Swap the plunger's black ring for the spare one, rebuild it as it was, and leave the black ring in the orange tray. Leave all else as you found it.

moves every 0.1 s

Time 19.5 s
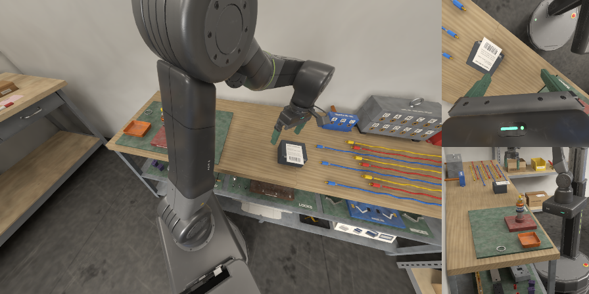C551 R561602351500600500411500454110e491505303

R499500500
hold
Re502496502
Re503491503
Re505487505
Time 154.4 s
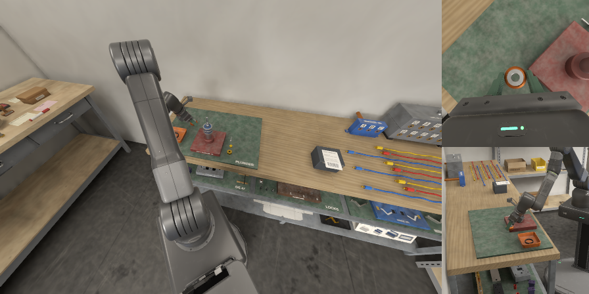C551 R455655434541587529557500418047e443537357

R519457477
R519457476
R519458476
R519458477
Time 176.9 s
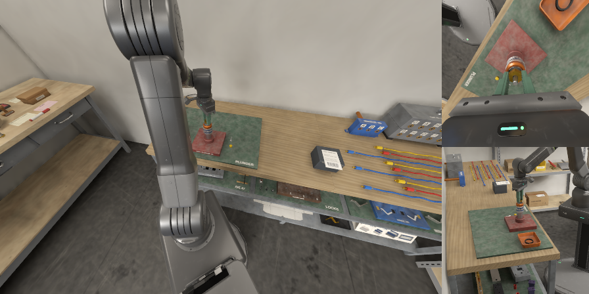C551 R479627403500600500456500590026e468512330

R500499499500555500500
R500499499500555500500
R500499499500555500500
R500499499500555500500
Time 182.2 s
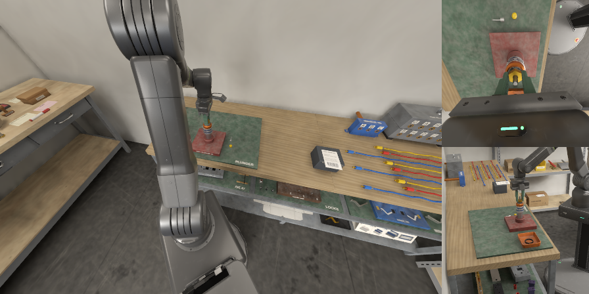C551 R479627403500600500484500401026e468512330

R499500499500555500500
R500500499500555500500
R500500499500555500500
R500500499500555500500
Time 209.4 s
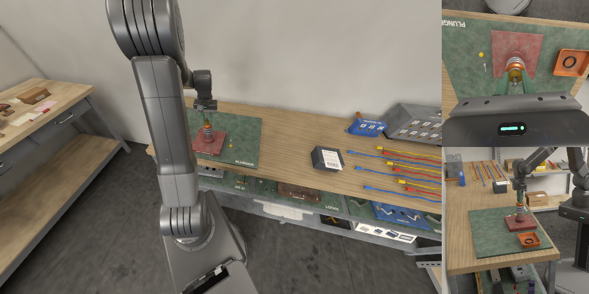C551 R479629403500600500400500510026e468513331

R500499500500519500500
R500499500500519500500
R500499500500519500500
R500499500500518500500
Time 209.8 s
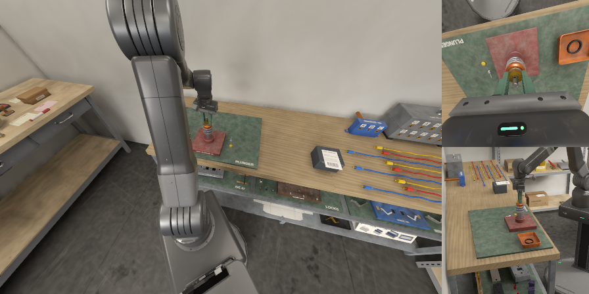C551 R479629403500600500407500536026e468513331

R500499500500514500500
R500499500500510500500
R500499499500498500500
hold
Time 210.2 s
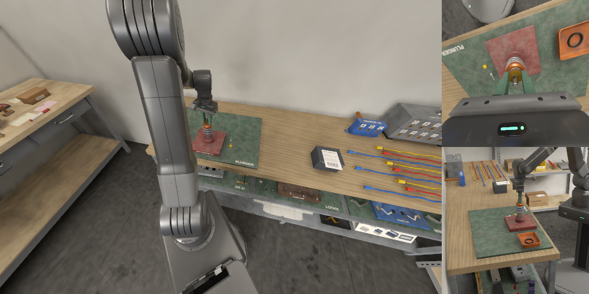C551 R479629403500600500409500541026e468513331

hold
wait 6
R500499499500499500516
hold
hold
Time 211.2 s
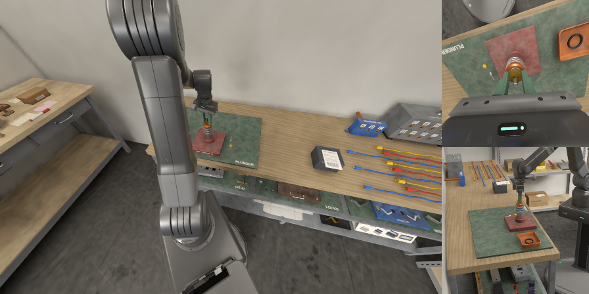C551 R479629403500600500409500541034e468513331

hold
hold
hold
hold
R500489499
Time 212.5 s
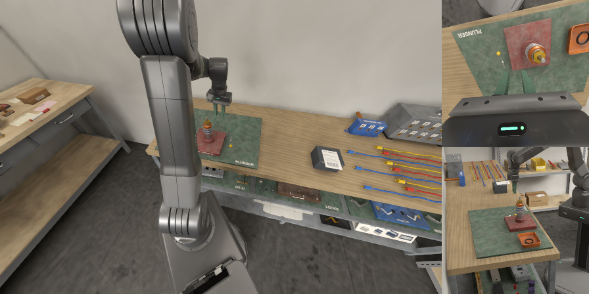C551 R498619404500600500405500530026e475511328

R545522501500493500500
R540527502500494500500
R532533501500495499500
R518541500501497499500
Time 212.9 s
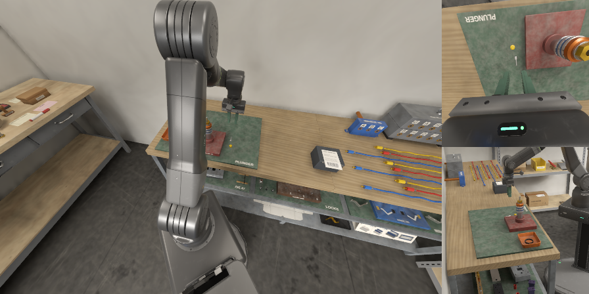C551 R513630405499600500403500523026e483517337

R506547499
R500549499
R499548499
R499539499
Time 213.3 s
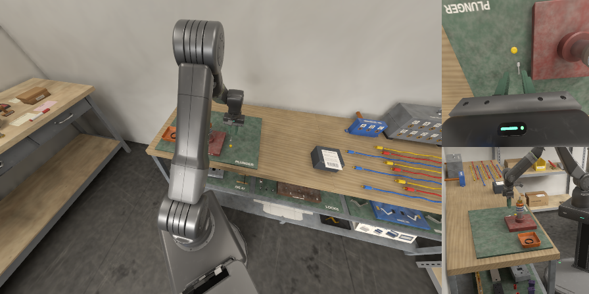C551 R515652405500600500402500522026e486525349

R499527498
R499513498
R500504499
R500499499
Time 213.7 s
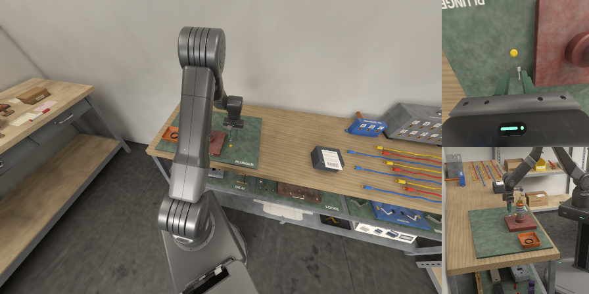C551 R515660405500600500402500522026e487529353

hold
hold
hold
R495504499500499500500
R491510499
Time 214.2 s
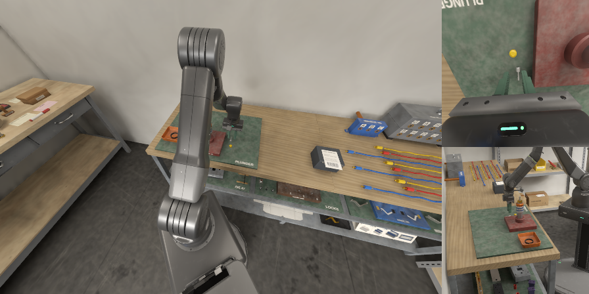C551 R514661405500600500402500521026e487529354

R493516499
R497520499
R499517499
R500510499
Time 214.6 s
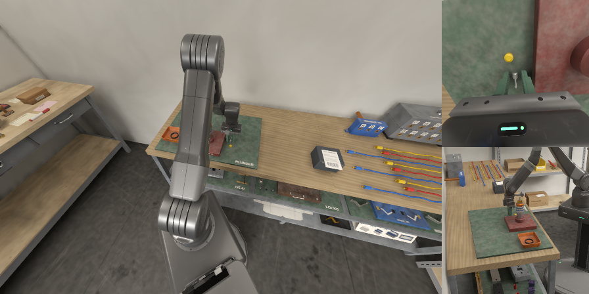C551 R513668405500600500402500521026e487534358

R500504498
hold
hold
R500499499500500500483
hold
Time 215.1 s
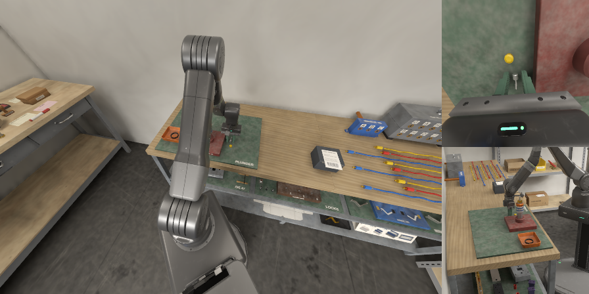C551 R513670405500600500402500521026e487534359

hold
R499499499
hold
hold
R500499499500500500497
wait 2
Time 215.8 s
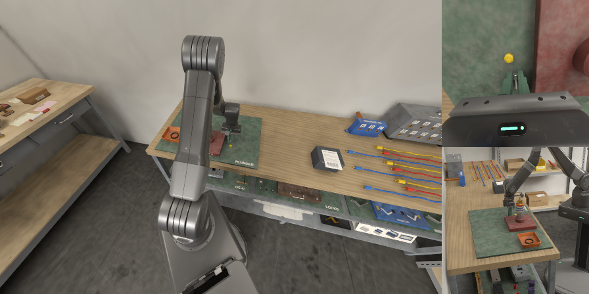C551 R513669405500600500402500521011e487534359

R499488499
R499475498
R498461498
R495454497
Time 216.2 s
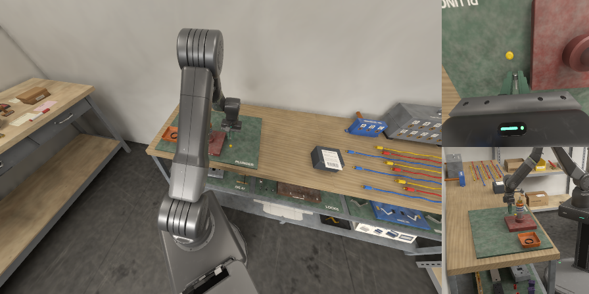C551 R512660405500600500402500521011e485529353

R486453493
R477457489
R470460487
R467462486
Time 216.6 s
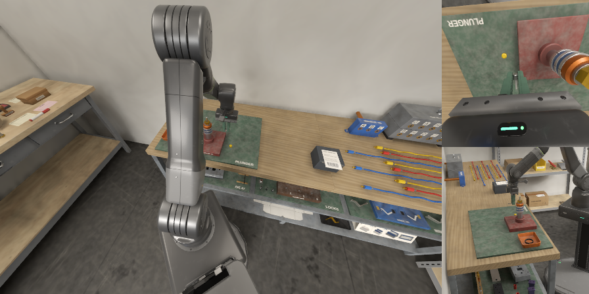C551 R503640402500600500402500521011e479517339

R466463485
R465465485
R462473483
R459483482
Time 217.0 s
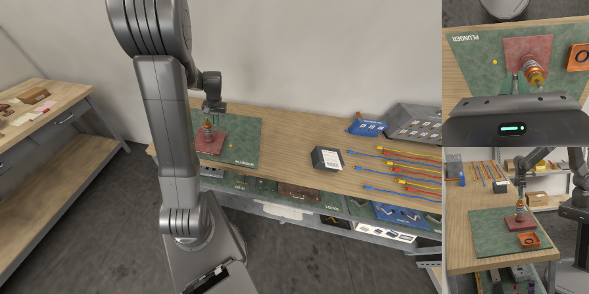C551 R490627396500600500402500521011e472510324

R465494484500501500500
R475502488
R487503494
hold
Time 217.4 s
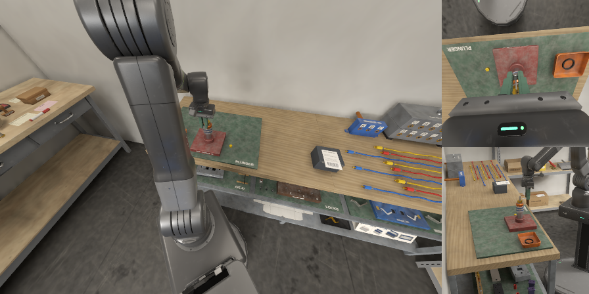C551 R477625390501600500402500522011e468508319

hold
R500500499
hold
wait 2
R499500500
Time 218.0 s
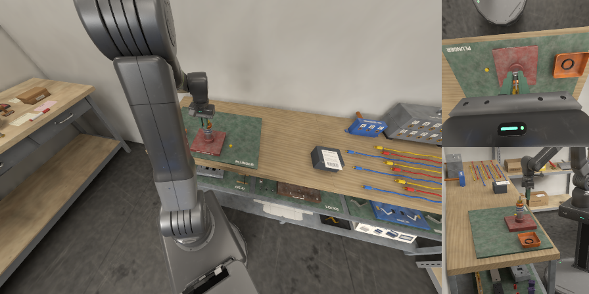C551 R476625390500600500402500522011e468508319

hold
hold
hold
R500499500
R500499502500499500500
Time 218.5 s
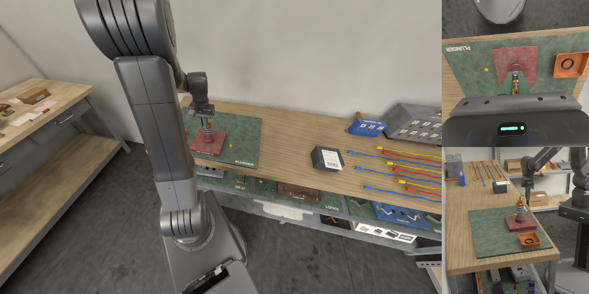C551 R476625391500600500402500522011e468508319

R501500503
R501500503
R501499503
R500499503
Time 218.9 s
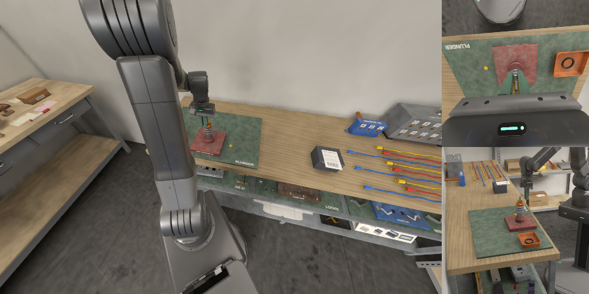C551 R477626392500600500402500521011e468508321

R500499503
R500499503
R501500503
R501500503
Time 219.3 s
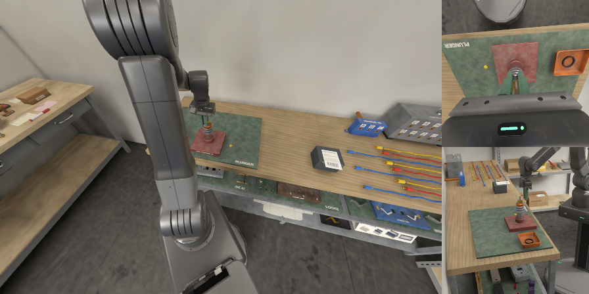C551 R477626394500600500402500521011e468509322

R500500504
R500499504
R500499505
R500499505
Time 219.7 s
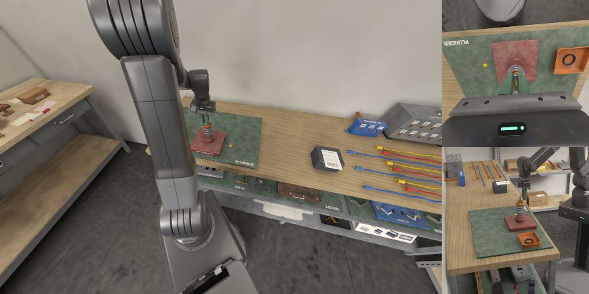C551 R478626396500600500402500521011e468509324

R500500504
R500500504
R500499505
R500499505
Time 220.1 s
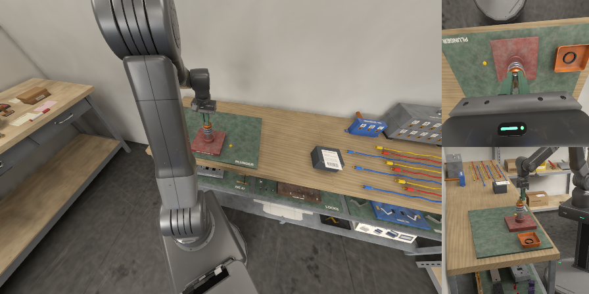C551 R478626398500600500402500521011e468510325

R500499504
R500500504
R500500503
hold
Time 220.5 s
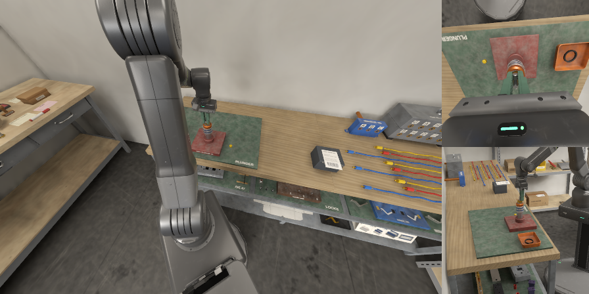C551 R478626400500600500402500521011e468511327

R499499500
hold
hold
R499499500500500500515
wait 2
R499499499
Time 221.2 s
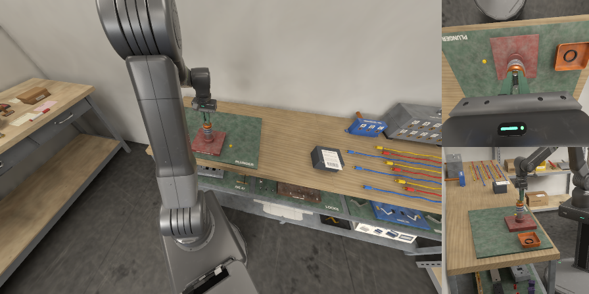C551 R478626400500600500402501521014e468511327

hold
hold
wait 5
R500499498
hold
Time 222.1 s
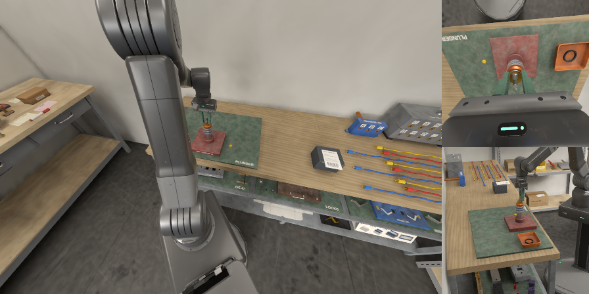C551 R478626400500600500402500521026e468511327

R500499499
hold
R500498499500500500506
R500489499
R500478499
R501468498
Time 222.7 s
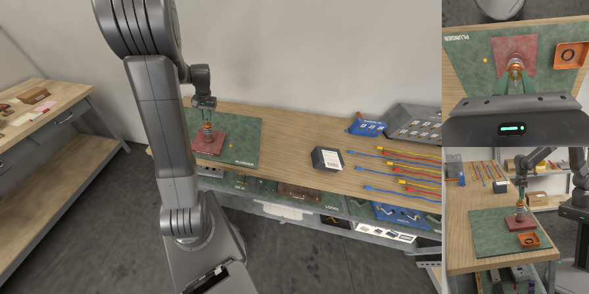C551 R479622400500600500402500521026e468510324

R503464498
R510477497
R518497496
R526516495
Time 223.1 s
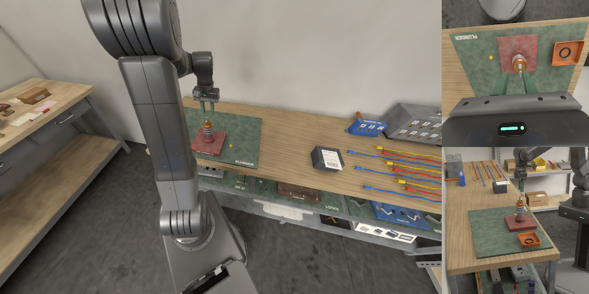C551 R482611400500600500402500521032e470508320

R532529495
R534534495
R534534494
R534533493501500500500
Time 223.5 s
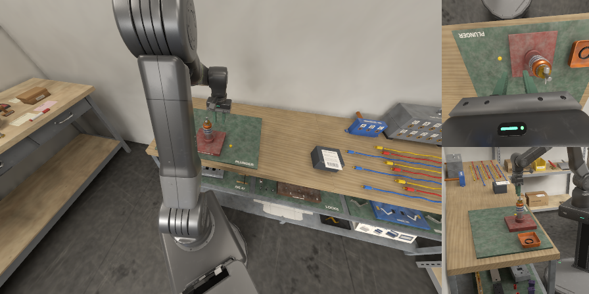C551 R498626397500600500402500521032e475511327

R534533494
R531536494
R526539495
R515543497
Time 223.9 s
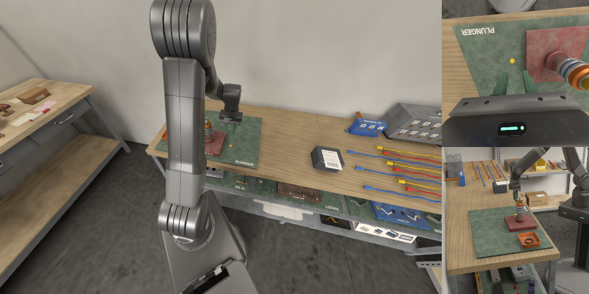C551 R510640395499600500402499521032e483517337

R506544498
R501536498
R499525499
R499513499
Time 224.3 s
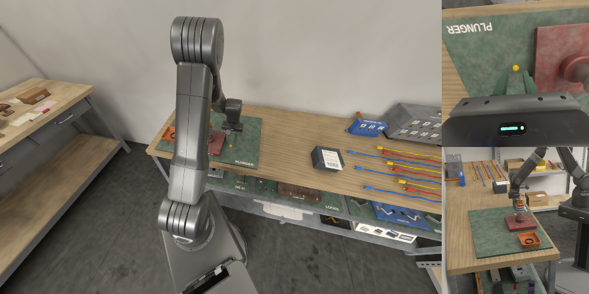C551 R513658395500600500402500521032e486524348

hold
hold
hold
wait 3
R499499500
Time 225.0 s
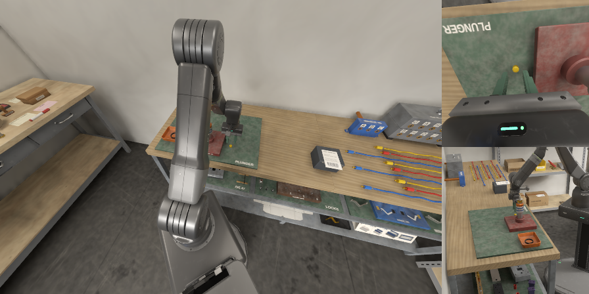C551 R513659395500600500402500521032e486525348

hold
hold
hold
R499505499
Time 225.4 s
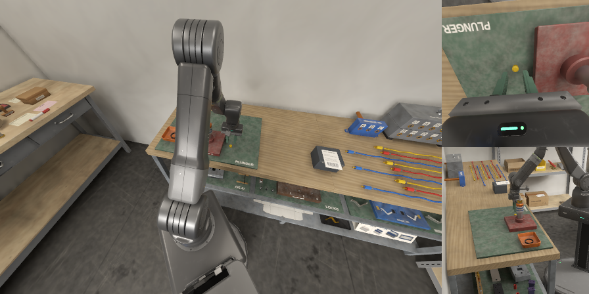C551 R513660395500600500402500521032e486525349

R499512499
R499518499
R499520499
R499515499
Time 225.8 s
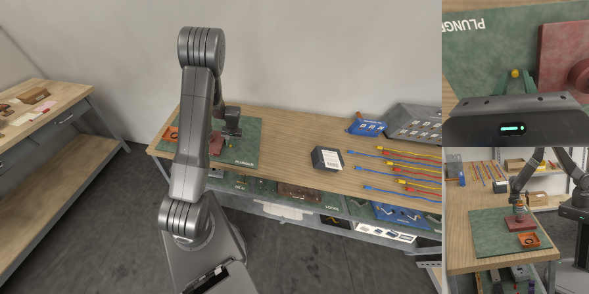C551 R513667395500600500402500521032e487529353

R500509499
hold
hold
R499499499500500500480
hold
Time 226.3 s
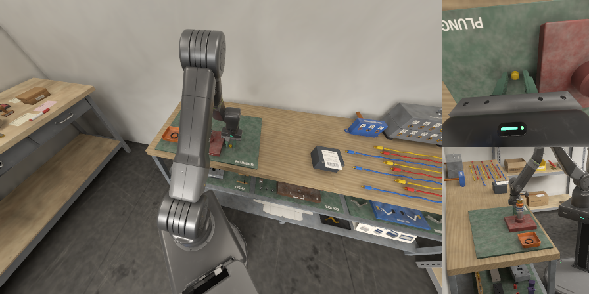C551 R513669395500600500402500521032e487531355

hold
hold
hold
hold
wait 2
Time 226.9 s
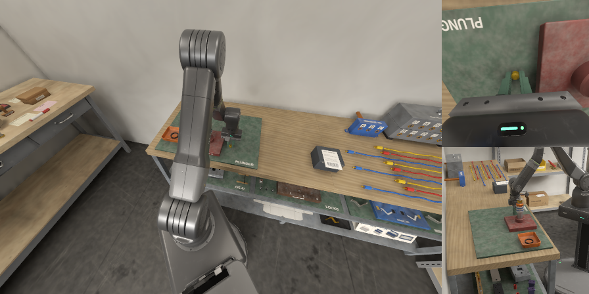C551 R513669395500600500402500521016e487531355

R499488499
R496476500
R490464501
R483456502
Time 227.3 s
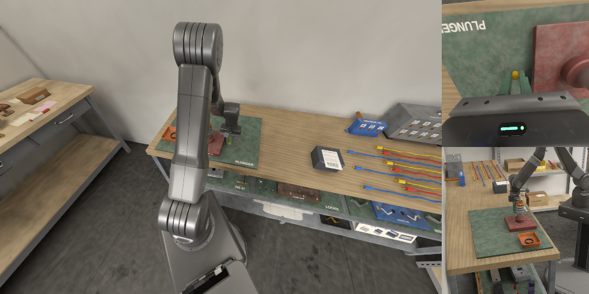C551 R510660396500600500402500521016e485525349

R479452503
R478452504
R478453505
R478454505
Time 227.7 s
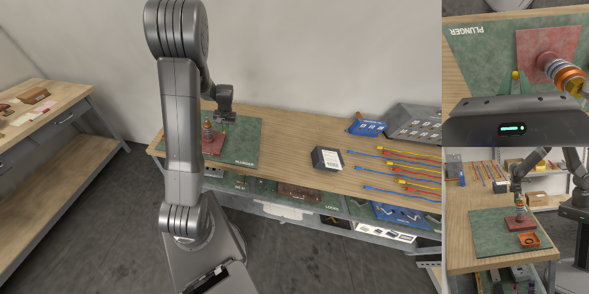C551 R501639398500600500402500521016e478515336

R477454504
R476455504
R471461506
R465469507
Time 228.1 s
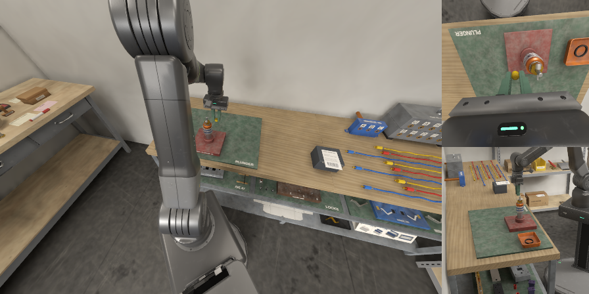C551 R490620401500600500402500521016e472510325

R467483507
R473494506
R485500502
hold
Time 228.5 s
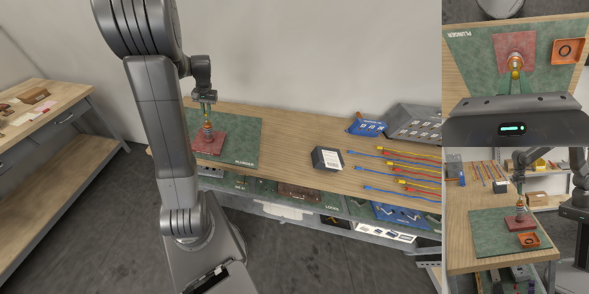C551 R479616403500600500402500521016e469510324

R500499499
hold
R500500499500500500490
R500504499
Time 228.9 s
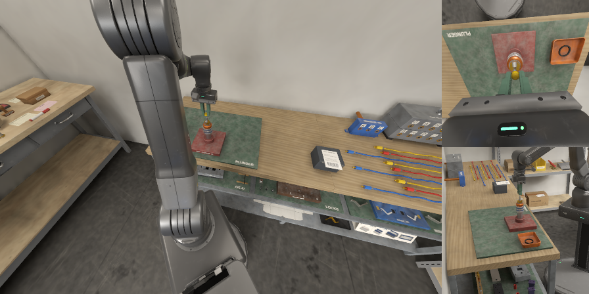C551 R479616403500600500402500521016e469510324

R501508499
R501509499
R500508499
R499506499
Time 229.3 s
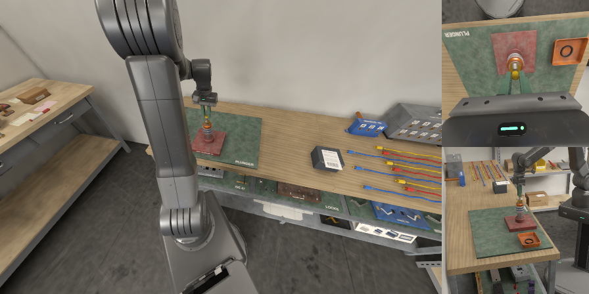C551 R479619404500600500402500521016e469510326

R499507499
R499510499
R500511500
R499508500
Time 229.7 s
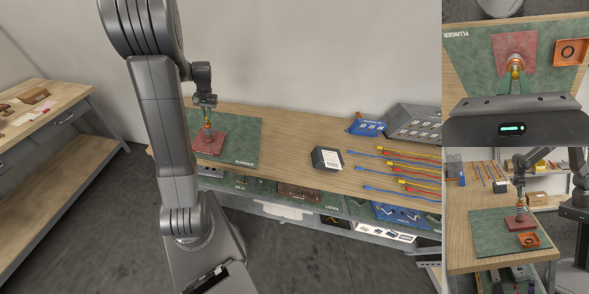C551 R479621404500600500402500521016e469511327

R499510500
R499511500
hold
hold
R499507500
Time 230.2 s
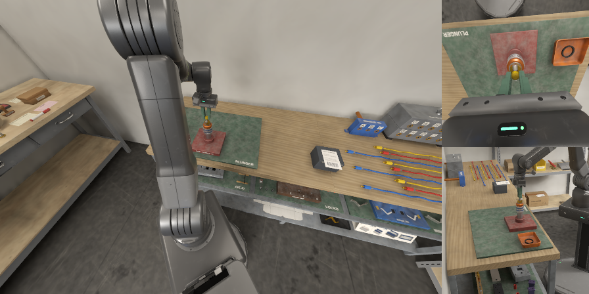C551 R479621404500600501402500521016e468511328

R499504500
R499501500
R499498500
hold
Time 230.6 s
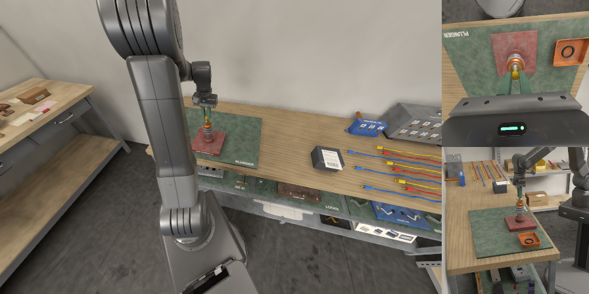C551 R479621403500600500402500521016e468511327

hold
R499498500500500500516
hold
hold
hold
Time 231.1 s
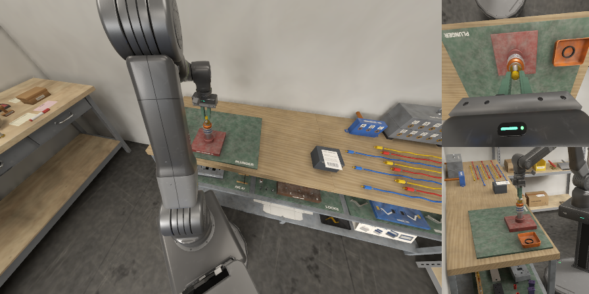C551 R479621403501600500402501521026e468511327

hold
hold
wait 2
R500499499
R500497499501500500528
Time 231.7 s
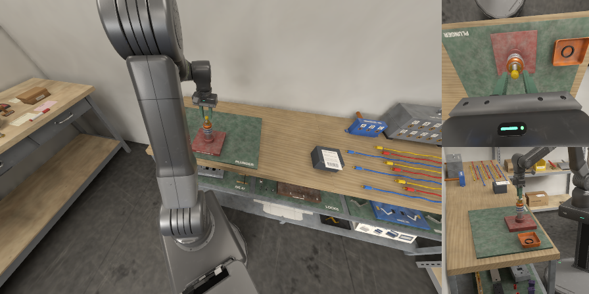C551 R479621404500600500402500521032e468511327

R500489497
R499480494
R496473483
R493470472
